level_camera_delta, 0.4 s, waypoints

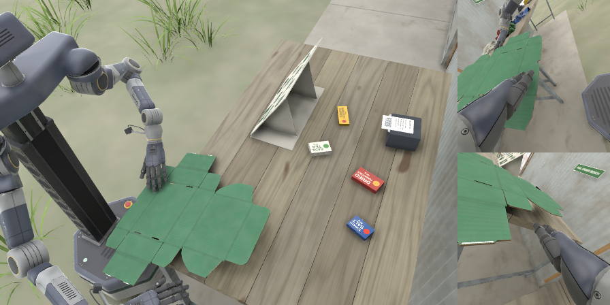R -313 1131 343, 27 95 15, 84 -31 45, 29, tips 56 104 75, 27 143 97, 4 153 102, -18 145 98, -40 121 88. L -400 1138 874, 0 100 -7, -2 7 100, 30, tips 55 -104 74, 27 -145 95, 4 -154 101, -18 -145 97, -40 -121 88. Base. Camera 1922, -7 76 64, 100 9 0

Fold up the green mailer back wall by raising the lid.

R551505551499500500500t501500500i500499500m500500500r500499500l500502498 L500501501500500500499t500500500i500500500m500501501r500501501l500499498 B500500500
